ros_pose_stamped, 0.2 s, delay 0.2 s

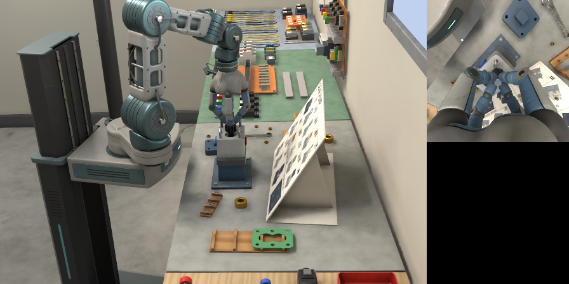R 337 131 987, 0 0 -100, 98 22 0, 13, tips 0 -15 156, 16 0 156, 0 16 156, -16 0 157. Base. Camera 767 -1436 1713, -27 86 -44, 96 27 -5
pose: {position: {x: 0.3367, y: 0.1312, z: 0.9875}, orientation: {x: -0.626, y: -0.780, z: -0.002, w: 0.000}}
gripper: {position: 0.0125}
thumb: {thumb_x: 0.0000, thumb_y: -0.0155, thumb_z: 0.1561}
index: {index_x: 0.0155, index_y: 0.0000, index_z: 0.1562}
middle: {middle_x: 0.0000, middle_y: 0.0160, middle_z: 0.1564}
ring: {ring_x: -0.0158, ring_y: 0.0000, ring_z: 0.1565}
base: {forward: 0.0000, left: 0.0000, turn_left: 0.000}

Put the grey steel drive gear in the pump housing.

pose: {position: {x: 0.3370, y: 0.1314, z: 0.9774}, orientation: {x: -0.626, y: -0.780, z: -0.003, w: 0.000}}
gripper: {position: 0.0000}
thumb: {thumb_x: 0.0000, thumb_y: -0.0075, thumb_z: 0.1521}
index: {index_x: -0.0015, index_y: 0.0000, index_z: 0.1472}
middle: {middle_x: 0.0000, middle_y: 0.0002, middle_z: 0.1475}
ring: {ring_x: 0.0000, ring_y: 0.0000, ring_z: 0.1477}
